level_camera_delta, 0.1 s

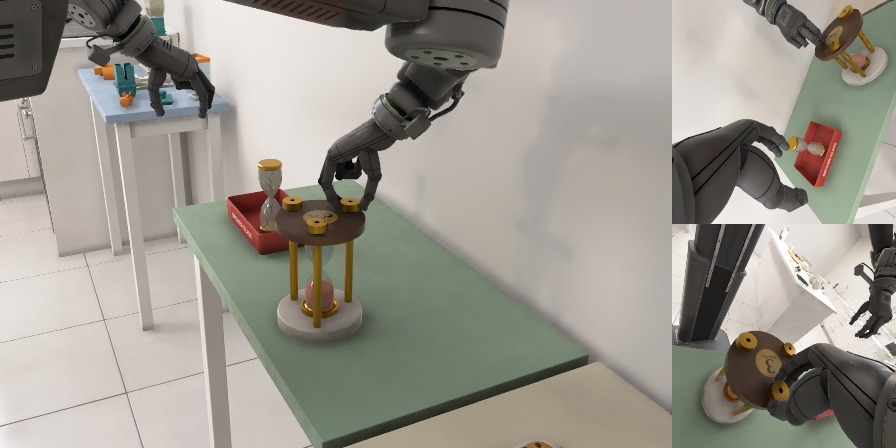R 24 359 838, 0 100 0, -98 0 22, 20, tips 12 23 104, 20 56 105, 5 56 105, -8 34 54, -18 33 48. L -237 288 1030, -3 95 31, -100 0 -9, 50, tips 13 -7 105, 20 -71 106, 5 -70 105, -8 -34 56, -18 -32 50. Base. Camera 533, 0 42 91, 100 -1 0

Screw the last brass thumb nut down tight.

R499499500501536499485t501511497i499495499m500496499r500500498l501500498 L500500500500500500501t500500500i500501500m500501500r500500500l500500500 B500500500
